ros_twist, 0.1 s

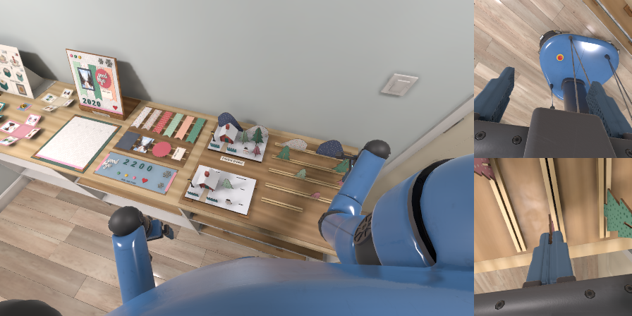R 374 -571 117, 1 0 -100, 87 -50 1, 3. L 299 231 156, 0 0 -100, 0 -100 0, 94. Base. Camera 98 -16 898, 53 -12 -84, -22 -98 0

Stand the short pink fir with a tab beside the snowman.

right_twist: {linear: {x: 0.005, y: 0.223, z: 0.056}, angular: {x: 0.00, y: 0.00, z: 0.00}}
right_gripper: {position: 0.000}
left_twist: {linear: {x: 0.000, y: 0.000, z: 0.000}, angular: {x: 0.00, y: 0.00, z: 0.00}}
left_gripper: {position: 0.094}
cmd_vel: {linear: {x: 0.000, y: 0.000}, angular: {z: 0.00}}
